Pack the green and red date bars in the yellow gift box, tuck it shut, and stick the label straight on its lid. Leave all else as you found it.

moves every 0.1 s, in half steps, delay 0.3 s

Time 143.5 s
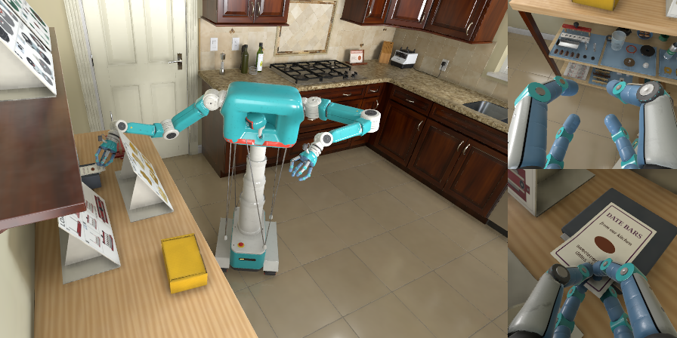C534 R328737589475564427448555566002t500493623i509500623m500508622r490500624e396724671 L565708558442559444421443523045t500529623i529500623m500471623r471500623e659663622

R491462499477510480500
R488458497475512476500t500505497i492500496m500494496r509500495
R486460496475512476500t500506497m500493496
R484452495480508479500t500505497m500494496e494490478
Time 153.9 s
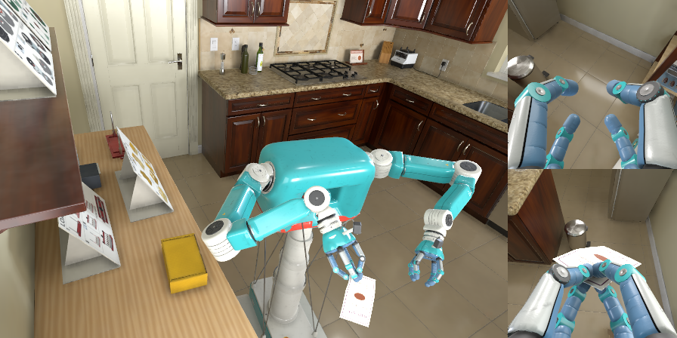C534 R573663381544553427420560496000t500494622i507500622m500507621r492500623e487673419 L650708416461559430418443498045t500529623i529500623m500471623r471500623e720664501

Rm504492495r507504496 B501489425
Rm504492495r507504496 L499498502 B501487422
Rm504492495r507504496 B501484423
R499498502m504492495r507504496 B501481422
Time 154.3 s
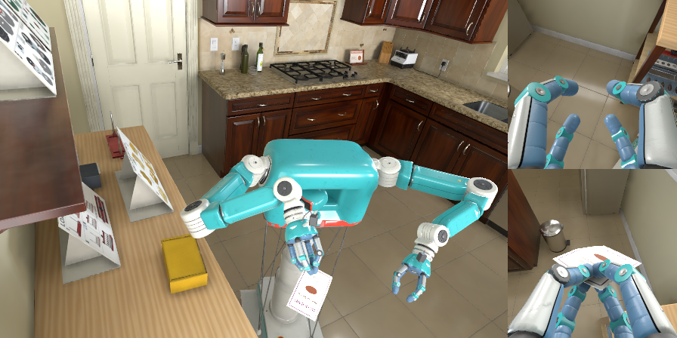C534 R544663385526553419421560514000t500494622i507500622m500507621r492500623e468673443 L627708402446559440419443517045t500529623i529500623m500471623r471500623e714664469

Rm504492495r507504497 B502479418
Rm504492496r507504497 B503476420
Rm504492496r507504497 B503474423
Rm504492495r507504496 B503471431
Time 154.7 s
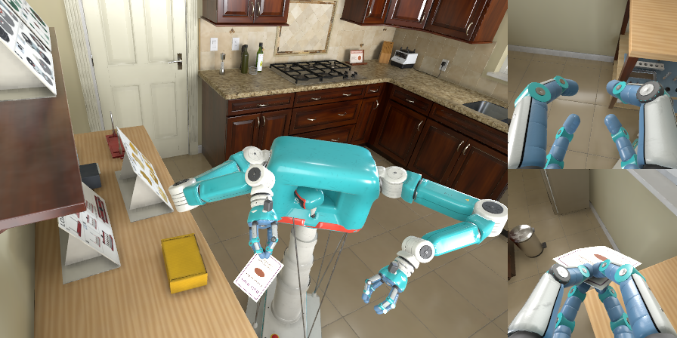C534 R515663397506553415427560533000t500494622i507500622m500507621r492500623e455673472 L599708394433559455426443536045t500529623i529500623m500471623r471500623e699664436

Rm504492495r507504496 B502468432
Rm504492495r507504496 B502465435
Rm504492495r507504496 B502462435
R498498500m504492495r507504496 B502460440
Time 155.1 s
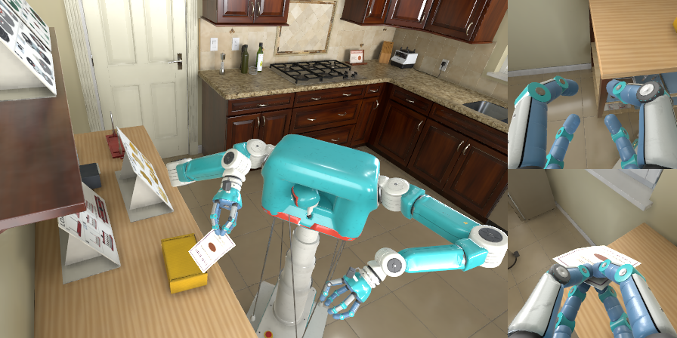C534 R487663417483553417438560551000t500494622i507500622m500507621r492500623e449673504 L566708391423559475438443554045t500529623i529500623m500471623r471500623e676664406

Rm504492495r507504496 B501457448
Rm504492496r507504497 B500454454
Rm504492496r507504497 B500451458
Rm504492496r507504497 B500449462
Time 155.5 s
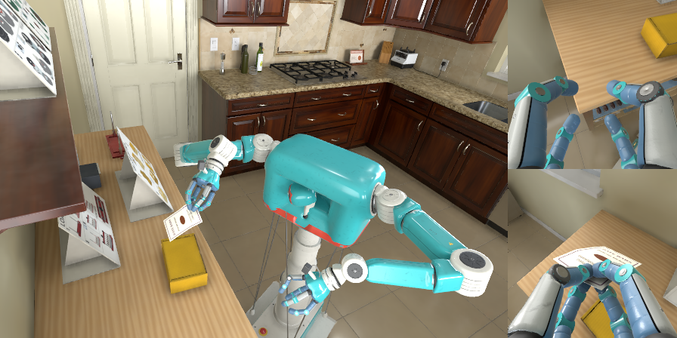C534 R465663439464553424452560564000t500494622i507500622m500507621r492500623e450673533 L537708395420559494453443568045t500529623i529500623m500471623r471500623e647664383

Rm504492495r507504496 B499447466
Rm504492495r507504496 B499445471
Rm504492495r507504496 B499443479
Rm504492495r507504496 B498442483
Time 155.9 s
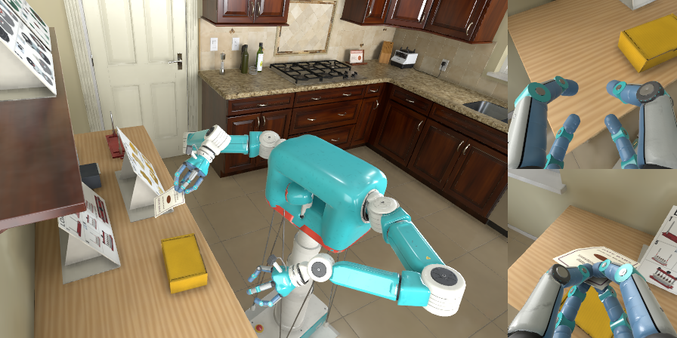C534 R453663460450553432465560572000t500494622i507500622m500507621r492500623e455673554 L515709403420559509467443575045t500529623i529500623m500471623r471500623e621664371

Rm504492495r507504496 B497440488
R504496500m504492495r507504496 L505496502 B496439490
Rm504492496r507504497 B496438490
Rm504492496r507504497 B495438487
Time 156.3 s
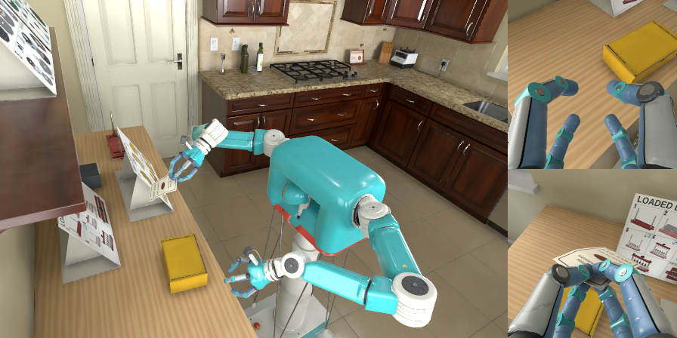C534 R447663473442553438474560576000t500494622i507500622m500507621r492500623e459673564 L501709409422559518476443579045t500529623i529500623m500471623r471500623e606664366

Rm504492496r507504497 B496437496
Rm504492495r507504496
Rm504492495r507504496
Rm504492495r507504496
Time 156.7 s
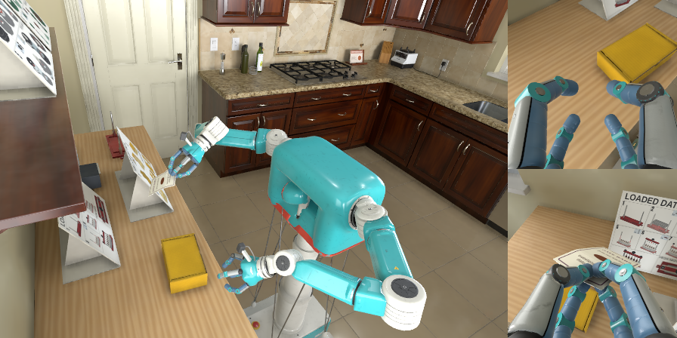C534 R446663476441553439476560576000t500494622i507500622m500507621r492500623e460673567 L499709411422559520478443579045t500529623i529500623m500471623r471500623e603664365

Rm504492495r507504496
Rm504492495r507504496
Rm504492495r507504496
Rm504492496r507504497
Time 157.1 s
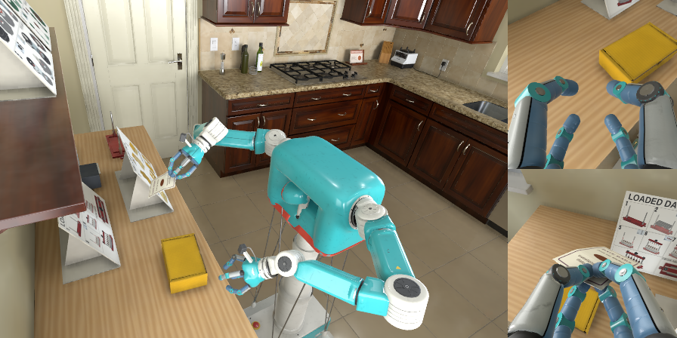C534 R447663475441553439475560576000t500494622i507500622m500507621r492500623e460673566 L500708411422559520477443579045t500529623i529500623m500471623r471500623e604664365

Rm504492496r507504497
Rm504492496r507504497
Rm504492495r507504496
Rm504492495r507504496 B500500499 E505500
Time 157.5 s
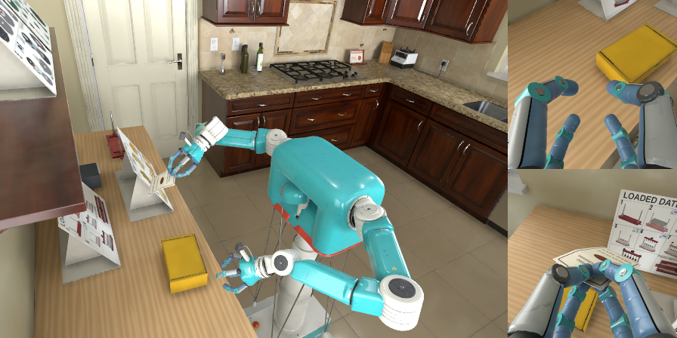C534 R446663478440553440477560577000t500494622i507500622m500507621r492500623e461673568 L498708412422559522479443580045t500529623i529500623m500471623r471500623e601664364

R505496504m504492495r507504496 L504496503 E525501
R499498503m504492495r507504496 L498498501 E556504
R500498509500502500500m504492495r507504496 L494498505500502500500 E589507
R503496507m504492495r507504496 L501496506 E614508
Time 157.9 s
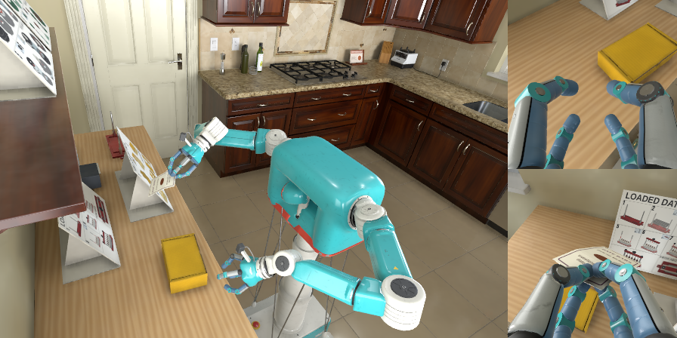C534 R446663475441553439475560576000t500494622i507500622m500507621r492500623e460673567 L500708410422559520477443579045t500529623i529500623m500471623r471500623e603664364

R506494498500500500500m504492496r507504497 L506496500500500500500 E626509
R503496495500498500500m504492496r507504497 L506498497500498500500 E620509
R500498496m504492496r507504497 L502498498 E599507
Rm504492495r507504496 E565505
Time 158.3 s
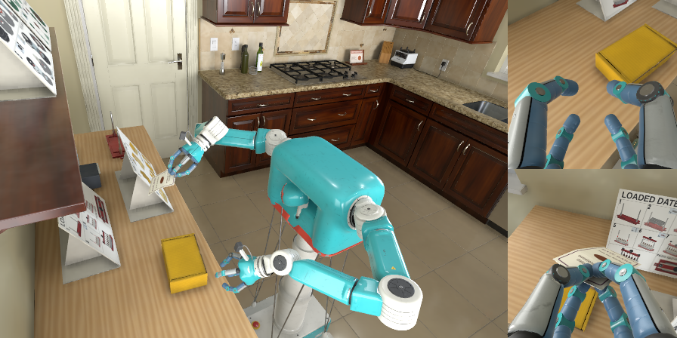C534 R446663478439553441478560577000t500494622i507500622m500507621r492500623e461673568 L498708412422559522480443580045t500529623i529500623m500471623r471500623e601664364

Ri493500496 L504496501
hold
R502498501t500505497
hold
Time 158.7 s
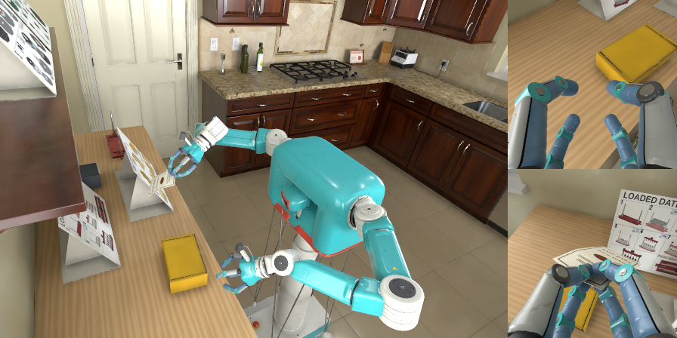C534 R446663478440553441477560577000t500494622i507500622m500507621r492500623e461673568 L498709412422559522479443579045t500529623i529500623m500471623r471500623e602664364

hold
hold
R511538493493494496500r506500497 L484504509498498499500
R518578485486490491500 L466512520499496497500
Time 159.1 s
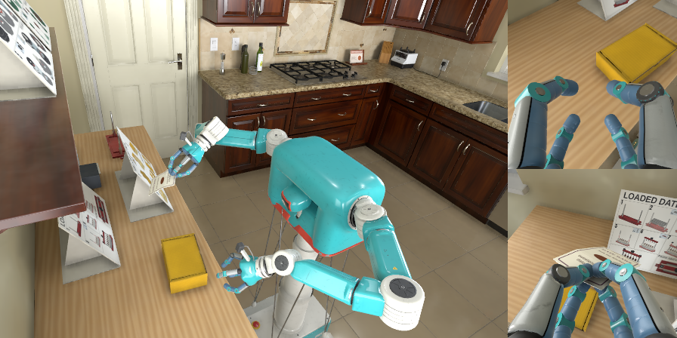C534 R446663477440553441477560577000t500494622i508500622m500507621r492500623e461673568 L498708412422559522479443579045t500529623i529500623m500471623r471500623e602664364

R518594483483490488500 L457516526499496496500
R520592484484490486500 L458516524499496496500
R525590483484488486500r507500497 L461514523499496497500
R525590483484488486500i492500496m504492496r507504497 L461514523499496497500
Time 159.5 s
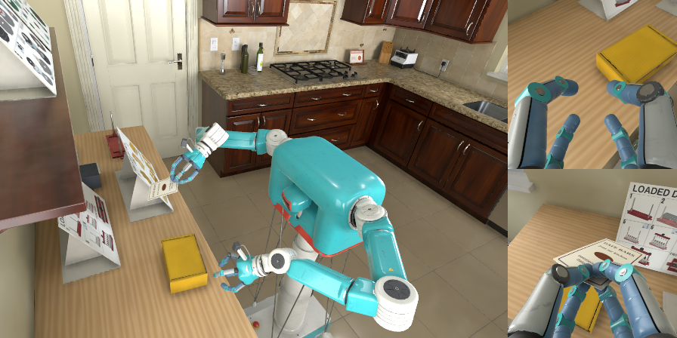C534 R448674475445552434476566572000t500494622i508500622m500507621r492500623e463684571 L493711415423560520477444579045t500529623i529500623m500471623r471500623e594667365

R523592482486488485500m504492496r507504497 L461514523499496497500
R521590482486488485500m504492495r507504496 L461516523499496497500e451516519
R523590482486488485500m504492495r507504496 L461516523499496497500e453512520
R520586486488490485500m504492495r507504496 L460514524499496497500e452514524
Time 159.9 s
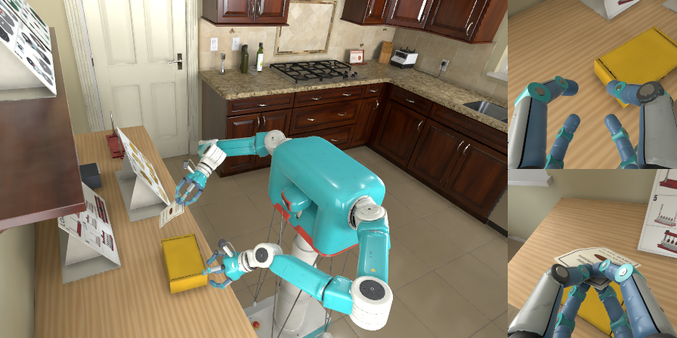C534 R453695471456549424479576561000t500494622i508500622m500507621r492500623e468702576 L484715419424563517473445579045t500529623i529500623m500471623r471500623e582672369

R516576491493494489500i491499495m504493496r507504496 L460514524501494498500e456514523
R510562497498496495500i492500496m504492496r507504497 L461514523501496498500
R508548501m504492496r507504497 L461514523499496497500
R509538503m504492495r507504496 L463514523499496497500
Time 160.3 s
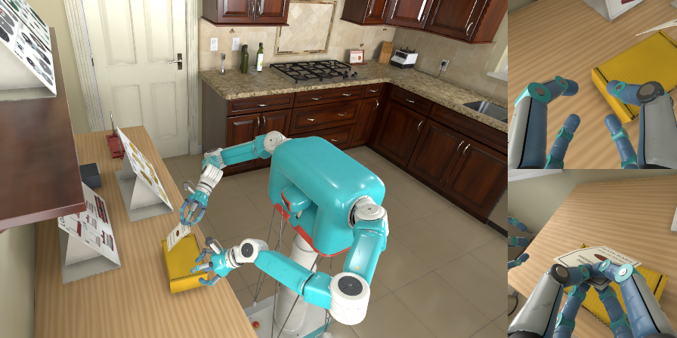C534 R457715467468546417483584552000t500494622i508500622m500507621r492500623e475715580 L475719424425564515469446578045t500529623i529500623m500471623r471500623e571674374

R513532505m504492495r507504496 L463514523499496497500
R515528505m504492495r507504496 L463514521499496497500
R509514505i491499495m504493496r507504496 L478508514
Ri491499495m504493496r507504496
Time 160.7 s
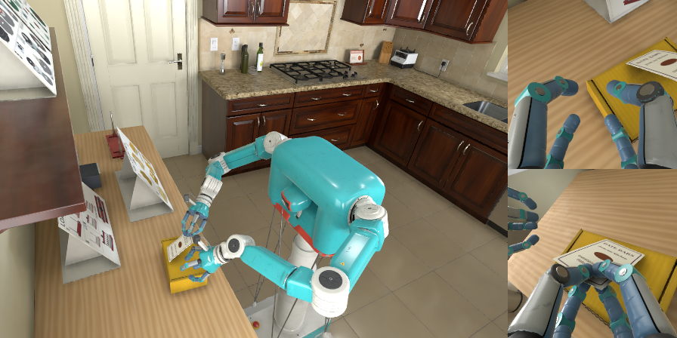C534 R459726467470545416483584552000t500494622i508500622m500507621r492500623e479720582 L466723429426566512466447577045t500529623i529500623m500471623r471500623e562677380

Ri492500496m504492496r507504497 L503496499
Rm504492496r507504497
Rm504492496r507504497
Rm504492495r507504496
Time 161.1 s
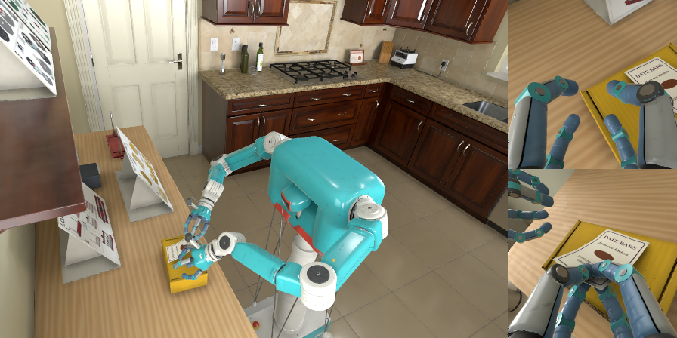C534 R460729468470545416483584552000t500494622i507500622m500507621r492500623e481722582 L462725431426567511464448577045t500529623i529500623m500471623r471500623e559678383

R499500502t500506497i491499495m504493496r507504496 L492500518500504500500
R497504503500496500500i491499495m504493496r507504496 L471504549501512498500
R496508505i491499495m504493496r507504496 L456506574500520500500
R498508506500496500500i492500495m504492495r507504496 L454508579500522500500e449502557
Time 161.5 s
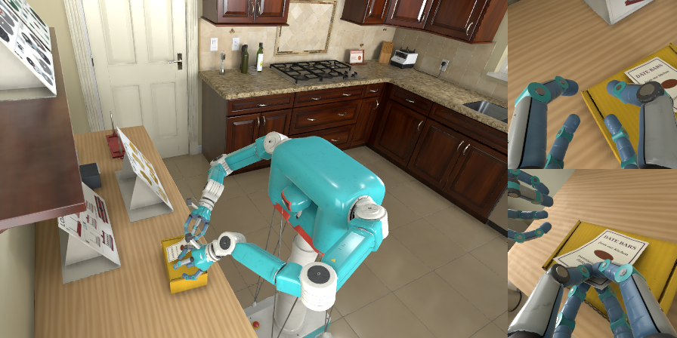C534 R460729468470545416483584552000t500494622i508500622m500507621r492500623e481722582 L461725431426567511464448577045t500529623i529500623m500471623r471500623e558678384

R503508503m504492495r507504496 L457510576500520500500e450498561
R505508504i492500496m504492496r507504497 L457510576500520500500
R505508504m504492496r507504497 L464518568500516500500
R506506502m504492496r507504497 L477528549500508500500
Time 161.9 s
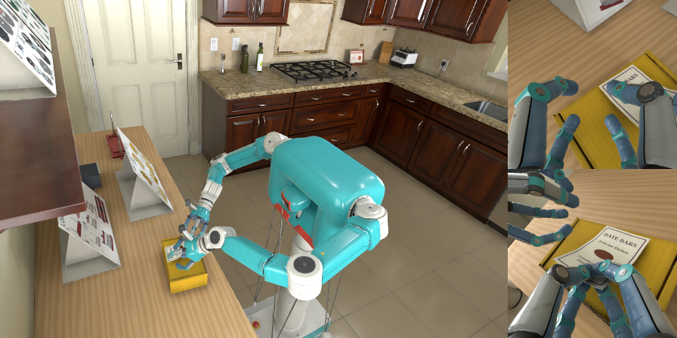C534 R460731468472546415482584551000t500494622i507500622m500507621r492500623e481721584 L452727447429567522475448581045t500529623i529500623m500471623r471500623e547679396

R506504500m504492495r507504496 L488530530
Rm504492495r507504496 L496522511
Rm504492495r507504496 L501518503
Rm504492495r507504496 L502518501
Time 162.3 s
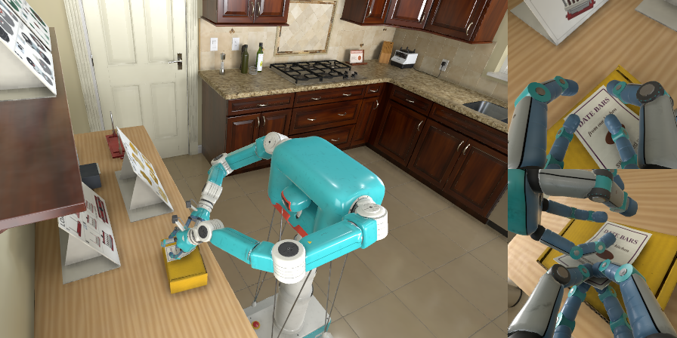C534 R460733469472546416482584551000t500494623i508500622m500507622r492500623e482722584 L445732460432567528483448583045t500529623i529500623m500471623r471500623e541682407

R502492501i490499494m504492495r508504496 L504514501
R502488501t500507496i489499493m504490494r509504495 L504510501r497500501
R502486501t500503498i494500497m502495497r505502498 Lr495500501
Rt500499500i500500501m500499500r499500500 Lr493500502
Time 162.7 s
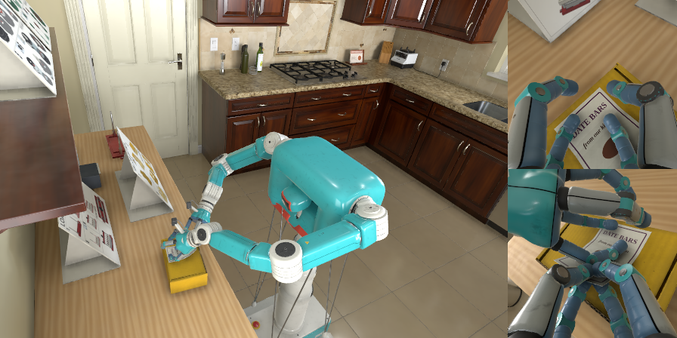C534 R461734469472546416482584552000t500494623i508500623m500508622r492500623e482722584 L445736461431567528483447583045t500529623i529500623m500471623r474500622e541684407

Rt500498500i502500500m500501500r498500500 L503508499497502501500m500499500r492500502
Rt500497500i502500500m500502500r497500500 Lr492500502
Rt500497500i503500499m500502499r497500500 Lm500498500r491500501
Rt500497500i503500500r497500500 Lr491500501
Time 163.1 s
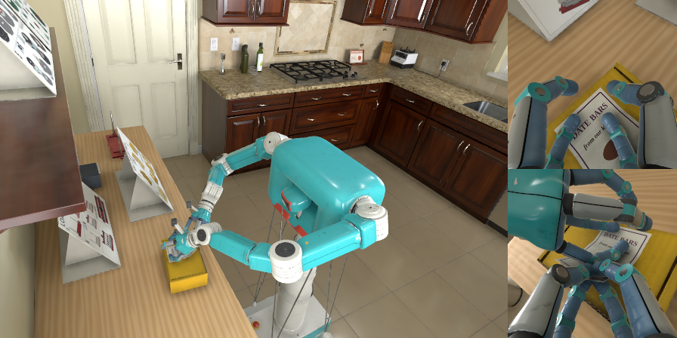C534 R461733469472546416482584551004t500493623i509500624m500510623r491500623e481722584 L445736461432567529483447583044t500529623i529500623m500472623r475500623e541684407

R501498504500500500500m500499498 Lm500496501
R501500503i501500500m500499498 Lr491500501
Rt500498500m500500499 Lm500495501
Ri501500500m500500501
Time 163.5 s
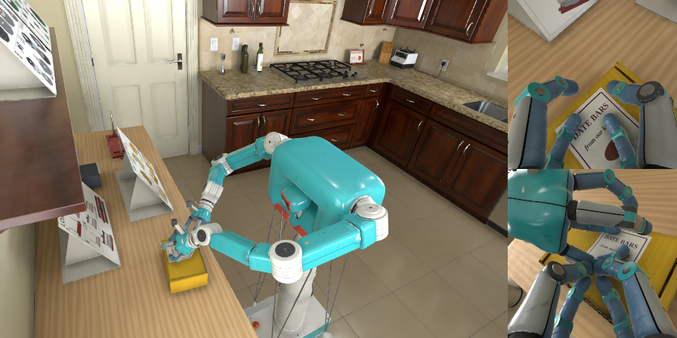C534 R461732469472545415482584551011t500489623i512500623m500513623r488500623e481722584 L445736461431567529484448584043t500529623i529500623m500473622r473500623e541685407

Lm500494502r491500502
Rt500499500m500501501r499500500
Lm500493502r490500502
L502508501
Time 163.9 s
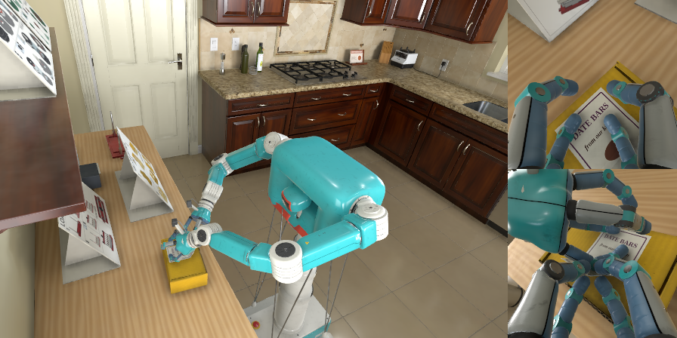C534 R461732469472545415482584551012t500487623i513500623m500513622r487500623e481722584 L445736461431567529484448584043t500529623i529500623m500473622r472500622e541685407

L502510501r490500502
R502498501 L502512501m500492502r490500503
R503496503
R507496504 Lm500491502r489500503
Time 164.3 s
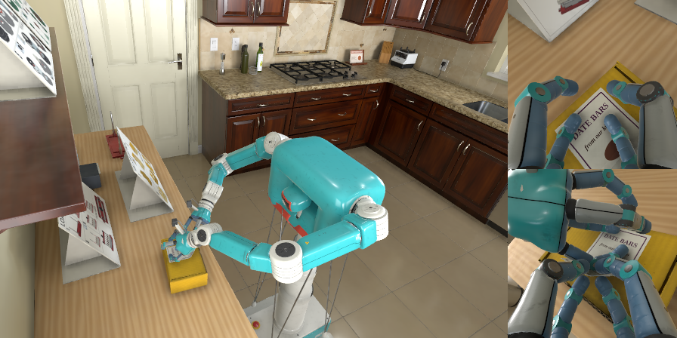C534 R461732469472545415482584551014t500487623i513500623m500514623r486500623e482722584 L445736461431567529484448584043t500529623i529500623m500473622r472500622e541685407

R506496506
R506496506
R507496504 Lm500490502r488500503
R512496508
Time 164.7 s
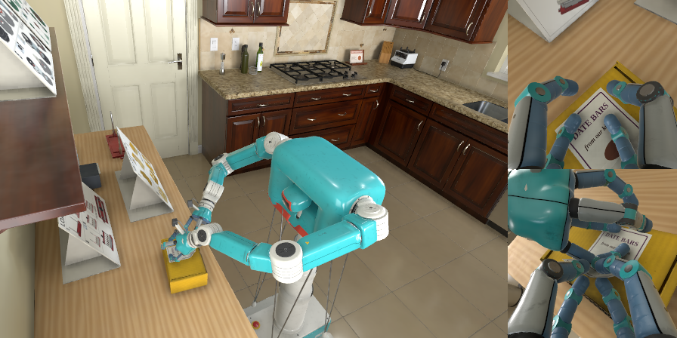C534 R462732469472545415482584551014t500487623i513500623m500514623r486500623e482722585 L445736461431567529484448584043t500529623i529500623m500473623r472500623e541685407

R519494513
R524494517 Lm500489503
R526496517 Lr487500503
R519498513 Lm500488503
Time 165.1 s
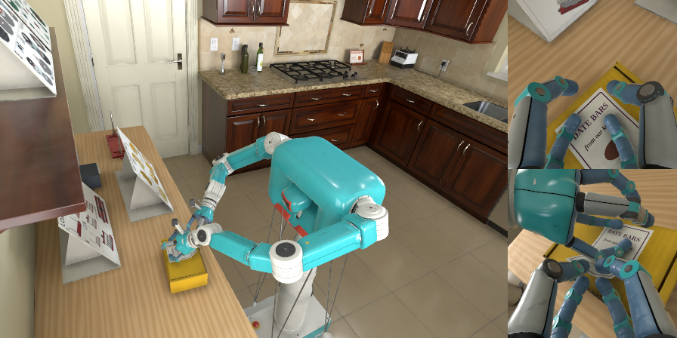C534 R464732471472545415482584551014t500487623i513500623m500514623r486500623e483723587 L445736461431567529484448584043t500529623i529500623m500473623r472500623e541685407

R508498507
L503514499
R500498500 Lm500488502r487500502
hold
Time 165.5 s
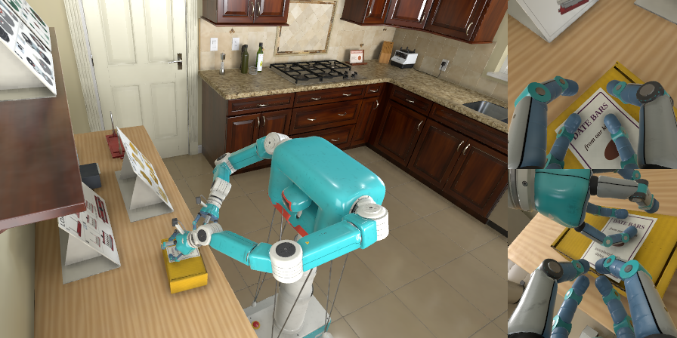C534 R469731474472545415482584551014t500487623i513500623m500514623r486500623e485724589 L445736461431567529484448584044t500529623i529500623m500472623r472500623e541685407

Lm500487502r486500502
hold
R499498497
Lm500486502
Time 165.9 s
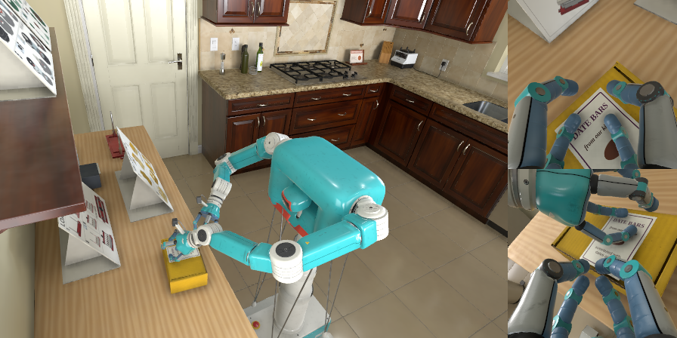C534 R469731474472545415482584551014t500487623i513500623m500514623r486500623e485724589 L445736461431567529484447584044t500529623i529500623m500472623r472500623e541685407

hold
hold
R500494500512506502500t500491500i509500500m500509500r491500500 L503504499
R501490498522512503500t500484500i516500500m500516500r485500500e475488462 L503494499m500485502r485500502
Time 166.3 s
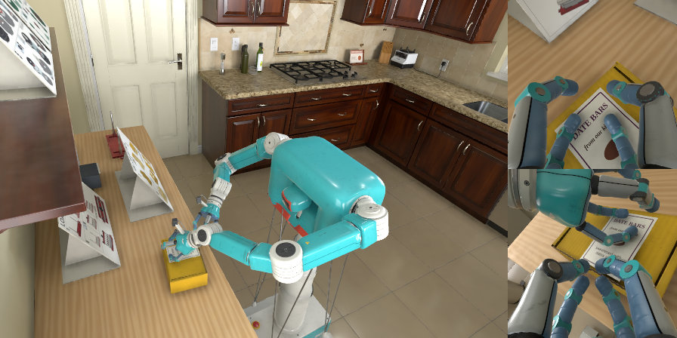C534 R469731474472545415482584551014t500487623i513500623m500514623r486500623e485724589 L445736461431566529484447584044t500529623i529500623m500472623r472500623e541685407

R501486496527516503500r486500500 L506486496
R501486498528516503500 L513482492502504501500m500491501r491500501
R502486501528516503500 L536486476503516503500m500496500r496500500
R502488501528516505500 L557494462504528506500m500507499r507500499
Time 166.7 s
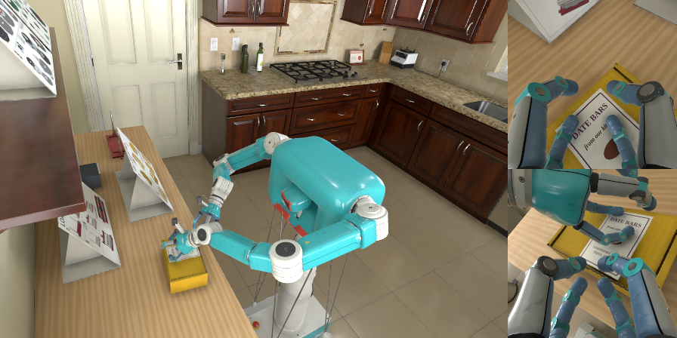C534 R469730474467554423484578561034t500476623i523500623m500523623r477500623e481722582 L445735461431567528484448584051t500529623i529500623m500465624r465500625e541683407

R503488499528516505500 L565498457506532508500m500511498r511500498
R503488499528516503500 L565498459506532508500m500511498r511500498
R503488499528516503500e473462436 L565498459504532506500
R498488495526514505500e471448444 L562500460504530506500
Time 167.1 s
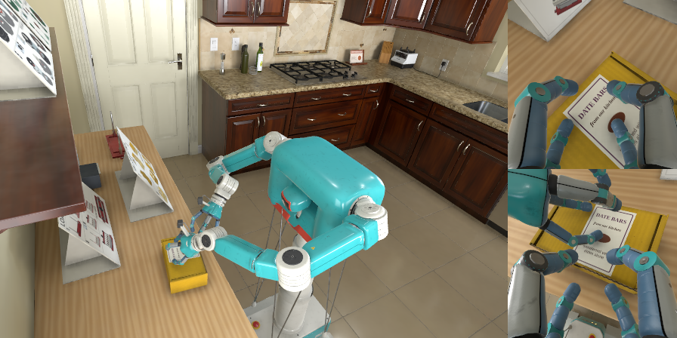C534 R469729474457567440491563577046t500471623i529500623m500529623r471500623e475718569 L454733455434564540497445584054t500529623i529500623m500462625r462500625e550683393

R473496480516510503500e472444463 L540508476503520503500
R450508466e480458478 L515516494
R438512460 L501520504
R436510457 L501520503
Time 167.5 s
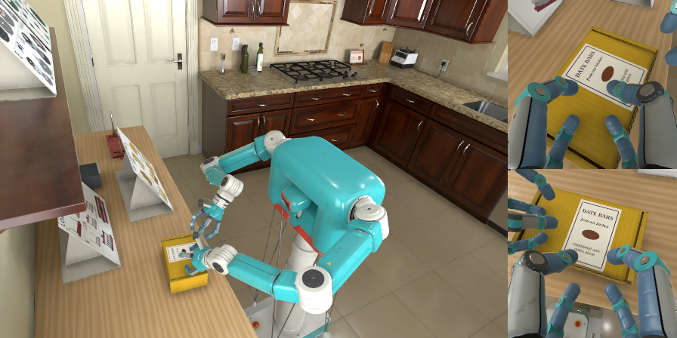C534 R468727473449576459498546589046t500471623i529500623m500530623r471500623e470708558 L467734446441559555518443580046t500529623i529500623m500470623r470500623e561687383

R438508453 L503514499
R438510453 Lm500498501
R441514457 L504512501m500496501r496500501
R446516460 Lm500495502
